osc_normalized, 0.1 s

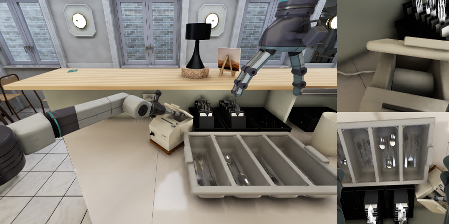R 511 -244 399, 0 0 -100, 0 100 0, 126, tips 0 -75 146, 12 74 147, -12 74 147. L 845 0 177, 75 -51 -41, -58 -81 -6, 126, tips 0 90 136, 12 -88 138, -12 -88 138. Camera 174 -1 516, 88 0 -47, 0 -100 0

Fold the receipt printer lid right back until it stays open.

[0.000, -0.004, 0.000, 0.000, 0.000, 0.000, -1.00, 0.000, 0.000, 0.000, 0.000, 0.000, 0.000, 0.000, 0.000, 0.000, 0.023, -0.033, 0.039, -0.038, -0.025, 0.066, -1.00, 0.000, 0.000, 0.000, 0.000, 0.000, 0.000, 0.000, 0.000, 0.000]
